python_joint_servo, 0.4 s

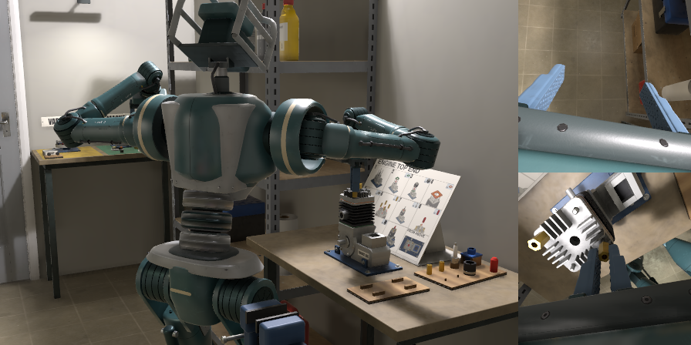R joints 78 42 -72 104 -97 102 114, 455 -180 238, 0 -1 -100, -81 -58 0, 12. L joints 123 101 -87 126 -115 105 59, 339 530 422, 46 49 -74, 72 -69 0, 95. Torso joints 420. Base. Camera -1178 -864 612, 83 52 -18, 53 -85 -1
right.servo_j([1.354, 0.733, -1.259, 1.808, -1.693, 1.773, 1.984])
right.gripper.move(0.012)
left.servo_j([2.141, 1.767, -1.518, 2.203, -2.007, 1.829, 1.022])
left.gripper.move(0.095)
torso.move(0.420)
base.move(0.000, 0.000, 0.000)

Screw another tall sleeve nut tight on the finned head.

right.servo_j([1.325, 0.730, -1.222, 1.811, -1.718, 1.791, 2.761])
right.gripper.move(0.027)
